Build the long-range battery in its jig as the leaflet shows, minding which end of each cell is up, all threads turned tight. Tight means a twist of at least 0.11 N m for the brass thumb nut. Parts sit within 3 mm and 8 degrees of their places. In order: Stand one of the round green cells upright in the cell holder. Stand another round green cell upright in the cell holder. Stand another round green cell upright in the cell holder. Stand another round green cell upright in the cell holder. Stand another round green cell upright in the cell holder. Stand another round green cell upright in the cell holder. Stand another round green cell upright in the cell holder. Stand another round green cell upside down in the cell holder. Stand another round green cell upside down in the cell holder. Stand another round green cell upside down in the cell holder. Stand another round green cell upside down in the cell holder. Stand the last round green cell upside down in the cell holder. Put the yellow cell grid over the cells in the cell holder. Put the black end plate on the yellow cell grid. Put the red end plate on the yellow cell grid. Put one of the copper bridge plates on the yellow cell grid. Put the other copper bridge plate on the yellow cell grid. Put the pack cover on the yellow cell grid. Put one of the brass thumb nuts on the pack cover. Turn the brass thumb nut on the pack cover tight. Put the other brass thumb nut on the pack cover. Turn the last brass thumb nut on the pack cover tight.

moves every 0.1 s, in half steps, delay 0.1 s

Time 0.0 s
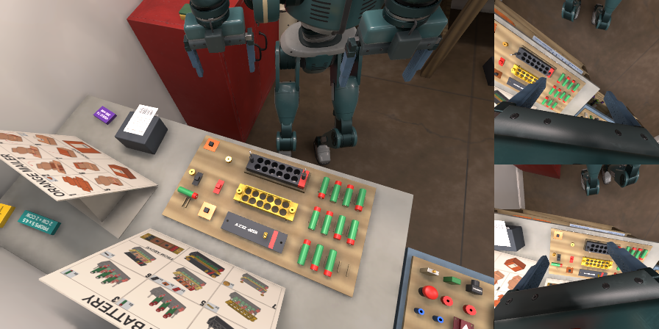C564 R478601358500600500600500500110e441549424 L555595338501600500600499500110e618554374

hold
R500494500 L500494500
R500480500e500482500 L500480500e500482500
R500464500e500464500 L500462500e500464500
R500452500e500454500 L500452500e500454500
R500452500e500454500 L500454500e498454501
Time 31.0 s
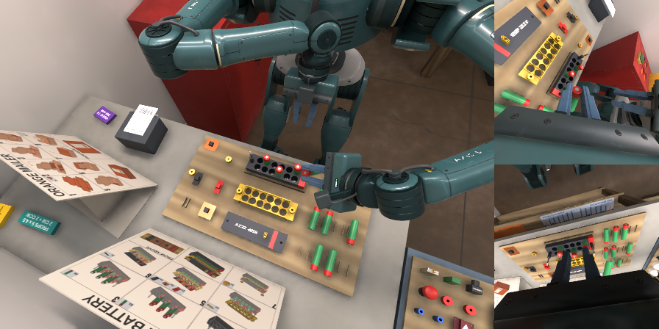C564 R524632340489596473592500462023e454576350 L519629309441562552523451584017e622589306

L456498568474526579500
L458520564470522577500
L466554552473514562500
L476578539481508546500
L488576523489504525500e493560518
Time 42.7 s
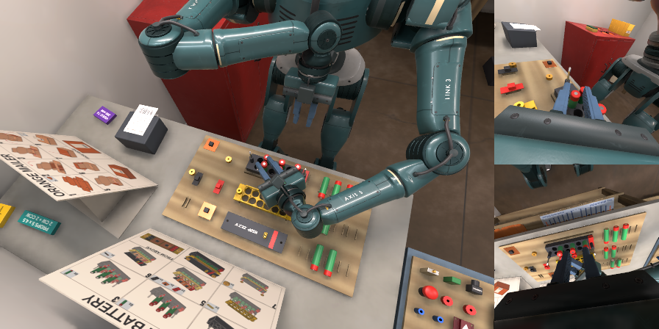C564 R524632340489596473592500462023e454576350 L496652325457529585589500545023e587620307

L500496500
L504482498501500497500
L508468494500498491500
L524460485501494469500
L542458477501488447500
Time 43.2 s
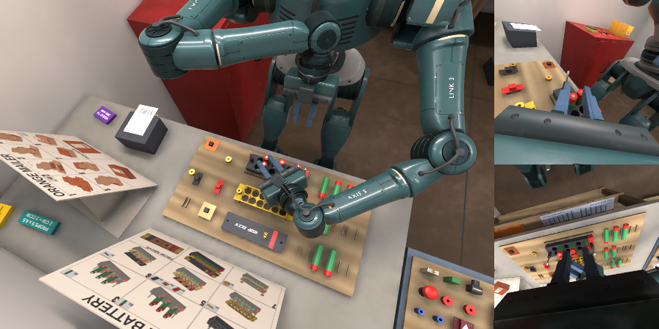C564 R524632340489596473592500462023e454576350 L498646323459533585588491547023e590616305

L558462468501482432500
L563468464500476426500e538418477
L564474463499472424500
L567478464497468425500
R503500501 L569482463495464425500
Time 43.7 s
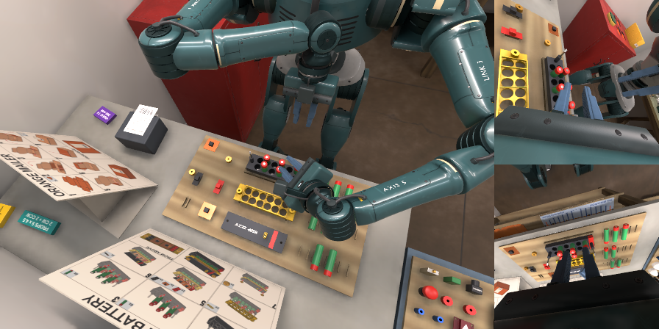C564 R524632340489596473592500462023e454576350 L515638315470558576552443564023e600596300

L568484461492460427500
L568486461489458431500
L568486461488456433500
L571486462485452437500
R501498497 L572486459481448438500e529442511
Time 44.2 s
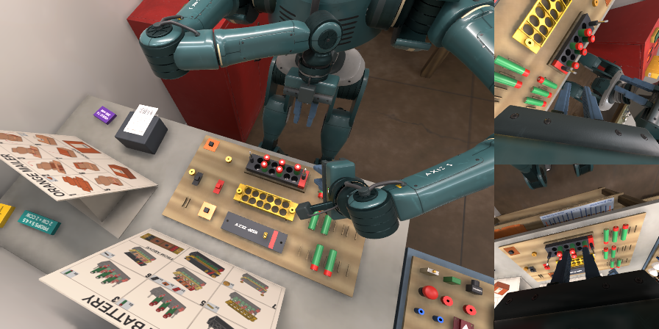C564 R524632340489596473592500462023e454576350 L533635304486579560483439577023e609580301

R503486488 L574488461480446441500e528442514
R508480473 L574488461478444444500
R517496440 L577490457475442448500
R526520410 L579490456472442451500
R527546394 L580492458473446459500
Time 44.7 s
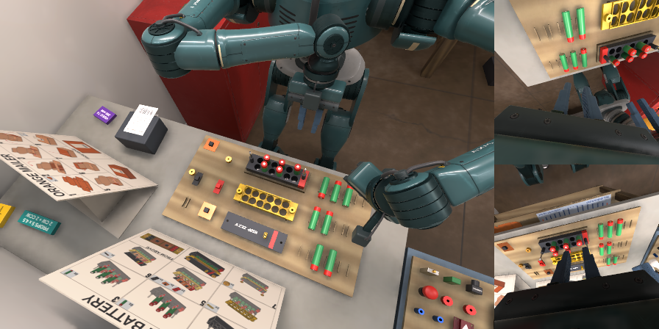C564 R527631329489596473592500462023e458577348 L553632294503593538423478560023e617568306

R525564393 L573492463477454468500
R524576395 L558496472484468479500
R520584402 L541498480490482487500
R514590413 L522500490
R508590429 L507500497
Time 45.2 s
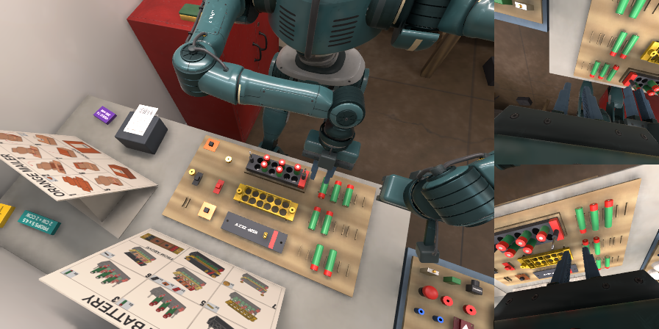C564 R533651303488596474592501462023e469588344 L567631287511596527408500540023e624565310

R502574451
R499552472
R499528487
hold
hold
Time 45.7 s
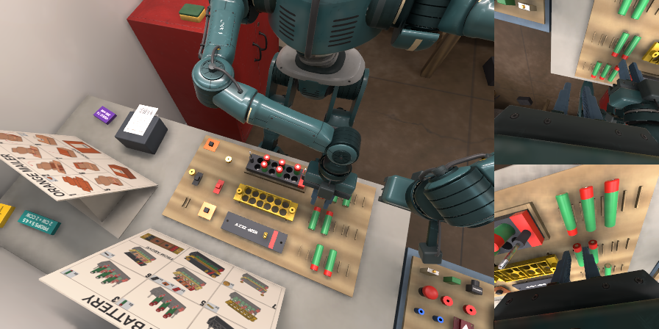C564 R534663295489596473593500462023e474594344 L567631287512596527408500540023e624565309

hold
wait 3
R500510500
R501520497498500501500
R500526496
R497526493
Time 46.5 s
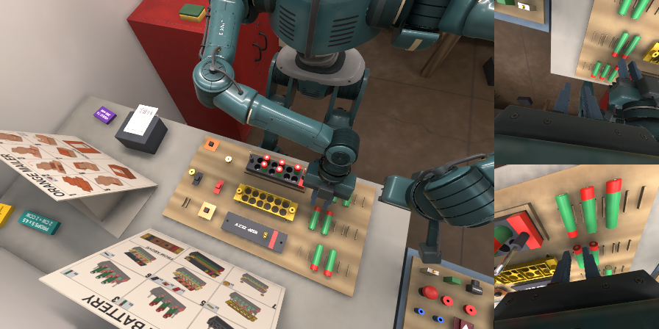C564 R534665295489595472593500462023e474596344 L567631287512596527408500540023e624565309

R498526495
R498520495
R498512496
R499506498
hold
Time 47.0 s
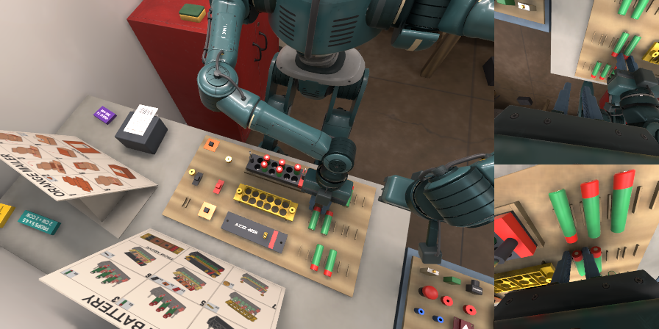C564 R533670294488595472593500462023e475598344 L567631287512596527408500540023e624565309

hold
R500500500500500500477
hold
hold
hold
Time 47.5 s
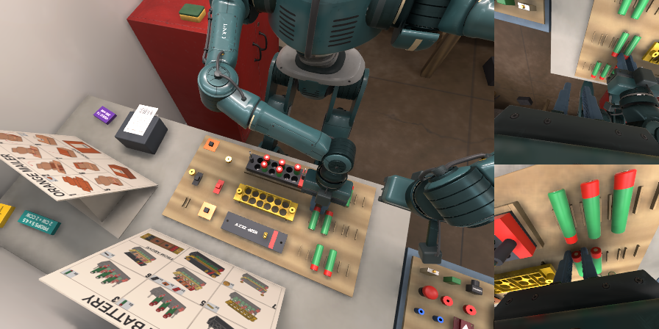C564 R533670294488595472593500462017e475598344 L567631287512596527408500540023e624565309

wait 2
R501482502501500497500
R500462504503502492500
R492446512508512473500
R484440523516522451500
R478440529525528439500
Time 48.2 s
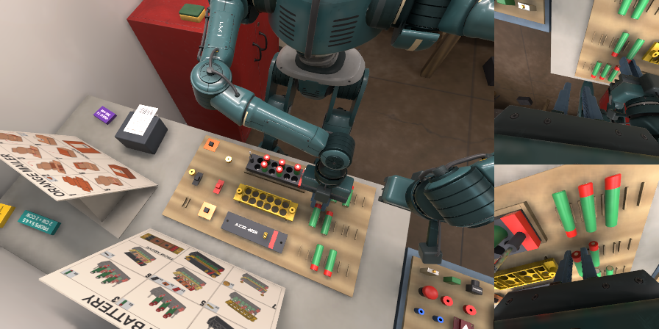C564 R532662295500597477590490457017e464596346 L567631287512596527408500540023e624565309

R480444533532532433500
R480448533538532433500
R480452533543530435500
R480458533549526437500
R480462533552524440500
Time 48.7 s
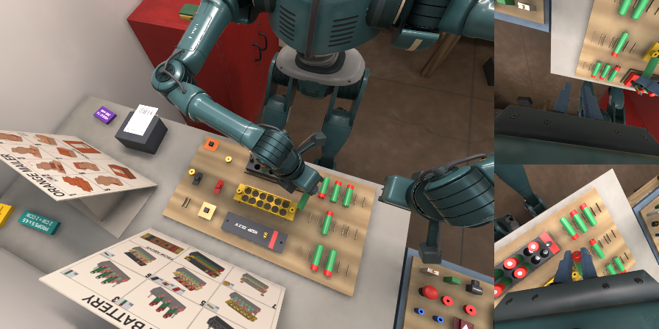C564 R527648304552585501558465427017e443606358 L567631287512596527408500540023e624565309

R478468534557522442500
R479474536561518445500
R481488532561512449500
R482504530557506455500
R489522520539502470500
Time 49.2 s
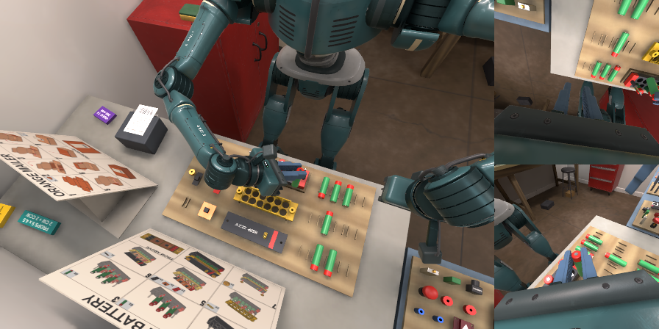C564 R521642313587543525532490406017e440621368 L567631287512596527408500540023e624565309

R496532511520500485500
R501522502507500495500
R500510500
hold
hold
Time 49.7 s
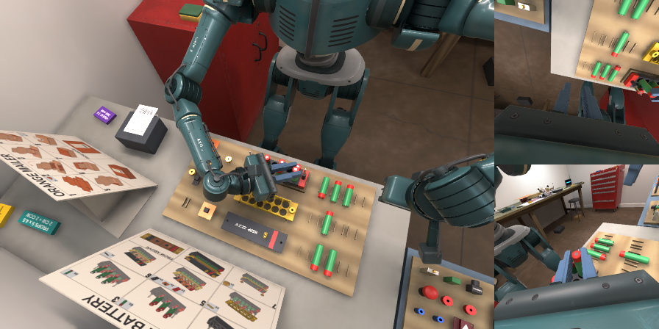C564 R520647315591529529531500405017e442625369 L567631287512596527408500540023e624565309

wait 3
R501500502
R502504504
R502508504
R501510502
R500514500
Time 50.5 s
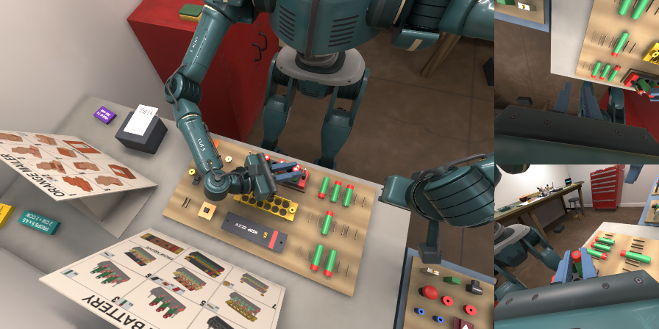C564 R521648315591529529531500405017e442626370 L567631287512596527408500540023e624565309

R500516500
R500516500
R500514500
R500510500
hold
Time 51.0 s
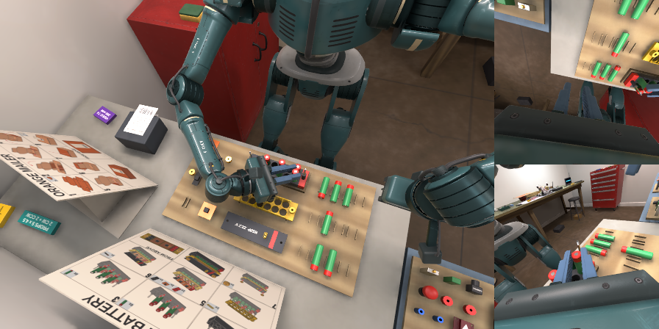C564 R521652315591529529531500405017e443627370 L567631287512596527408500540023e624565309

hold
hold
R500504500 L488496503e488490499
R500508500500500500510 L473500508
R500506500500500500506 L450526516
R500500500 L435558522
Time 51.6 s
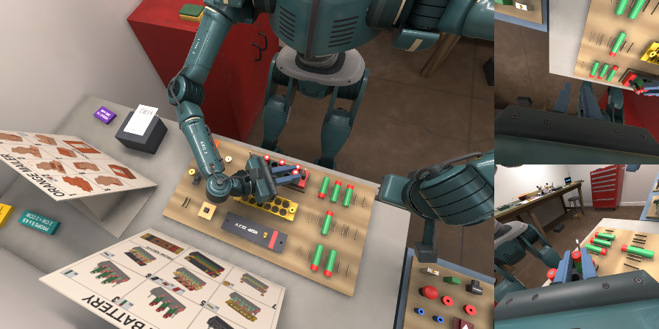C564 R521653315591529529531500405023e443627370 L563631288512596527408500540023e620565308

R501482502496500502500 L431582526
R502464505490500507500 L432592528
R510456513470500520500 L438592528
R519460522452500534500 L450588524
R522468530439498545500 L469570518e462528488
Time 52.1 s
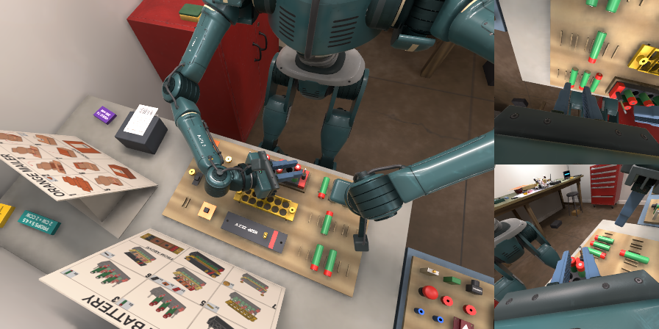C564 R522646317587542524531488406023e436621371 L546653295512595528408500540023e604574301

R523478532435494551500 L486548513
R523486532437488554500 L494524507
R523490532441484559500
R521494532446482561500
R521496532450480566500
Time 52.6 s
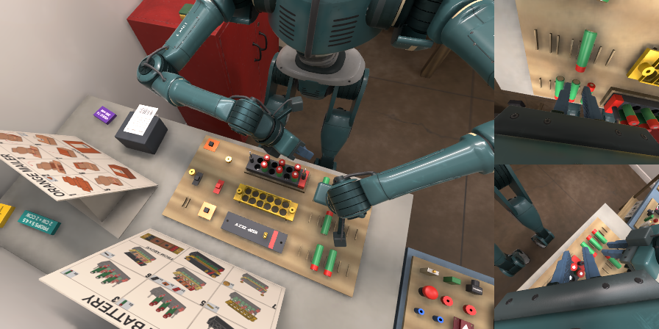C564 R528641325555583493553459426023e433603366 L543662297512595527408500540023e601577300

R519500533456476568500
R518500531461476570500
R515502533467476574500
R511502535474478570500
R502500530483482556500
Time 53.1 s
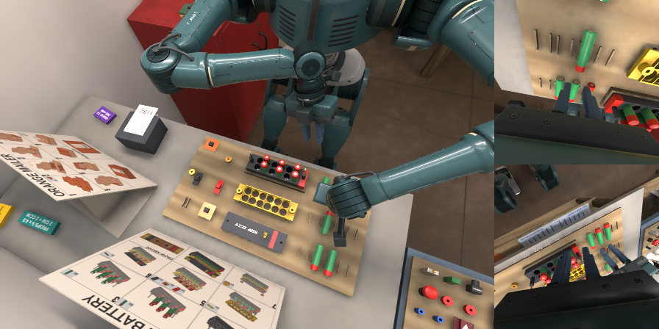C564 R532641334502594465587481455023e458583347 L543662297512596527408500540023e601577300

R494500522490488537500
R492502512496494519500
hold
hold
hold
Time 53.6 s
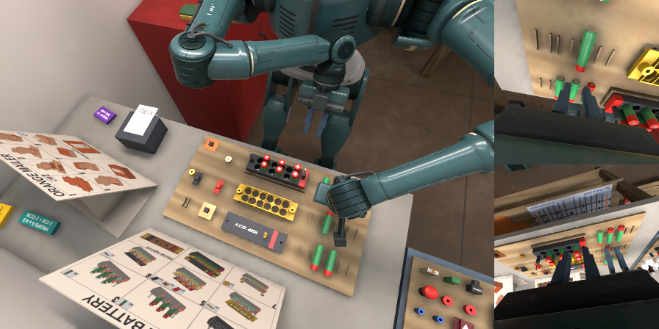C564 R531642338483589457593500462023e467579345 L543662297512596527408500540023e601577300

hold
hold
R503500501
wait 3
L503510501
L503520503
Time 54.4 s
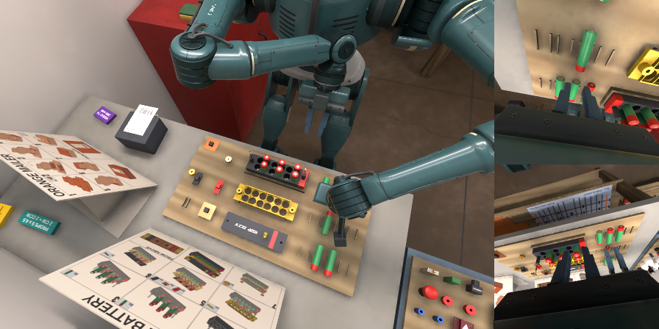C564 R532642338483589457593500462023e468579345 L543662297512596527408500540023e601577300

L505528507
L503528507
L503524507497500499500
L502520505
L502514504500500500500
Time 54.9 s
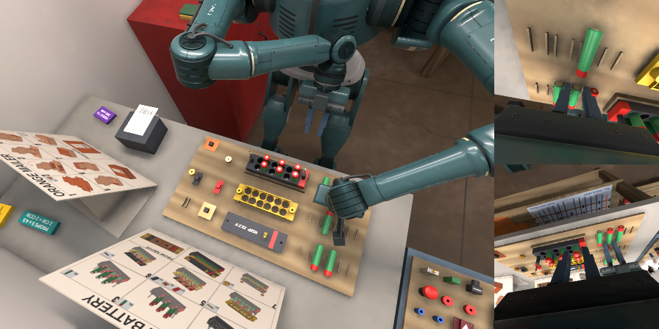C564 R532642338483589457593500462023e468579345 L544668299512596526408501540023e601580300

L501506502
hold
L500500500500500500477
L500500500
hold
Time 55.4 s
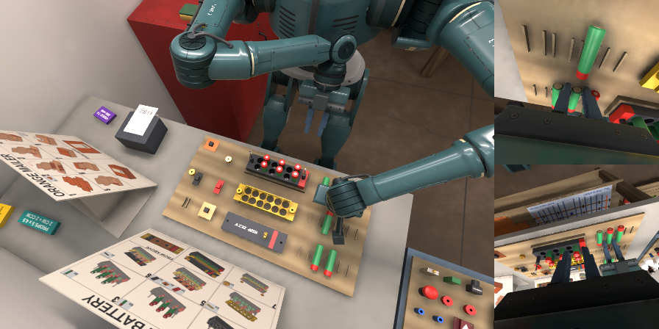C564 R532642338483589457593500462023e468579345 L544670299512596527408500540018e601580300

hold
hold
hold
L498480501501502502500
L495460504502506505500
L485438511509520520500
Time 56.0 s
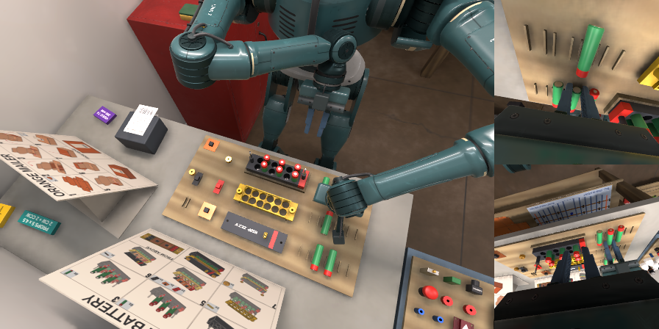C564 R532642338483589458593500462023e468579345 L543666299511596527409499542017e602579300

L476428519518536536500
L469422525520548550500
L465426529518554560500
L461432530514554566500
L461438530510554568500
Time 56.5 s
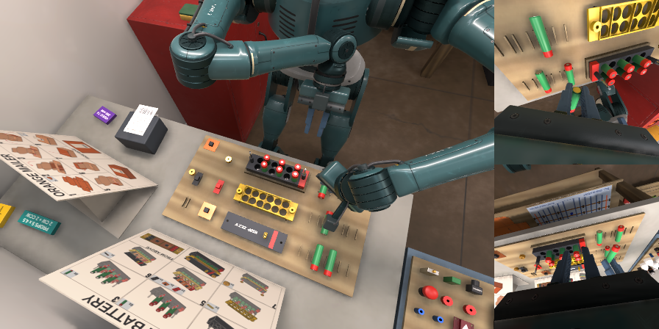C564 R532642338483589457593500462023e468579345 L535647306482589542445456571017e615580303

L461442530505552570500e538524512
L461446530499548572500
L461452530496544574500
L463460530492540576500
L461466530486538578500
